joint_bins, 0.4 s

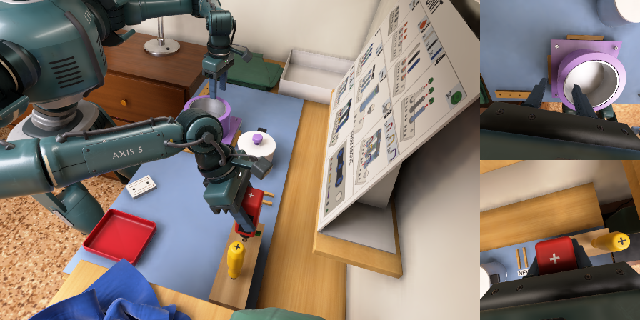R joints 103 41 -102 86 78 -66 49, 626 -226 182, 50 0 -87, 0 -100 0, 42. L joints 85 54 -78 116 91 -99 51, 403 216 146, -1 0 -100, -20 -98 0, 50. Torso joints 389. Base. Camera 661 -545 654, -15 68 -71, 96 28 7

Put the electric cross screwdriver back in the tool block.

128 128 128 129 127 128 129 74 128 128 128 128 128 128 128 115 128 128 128 128
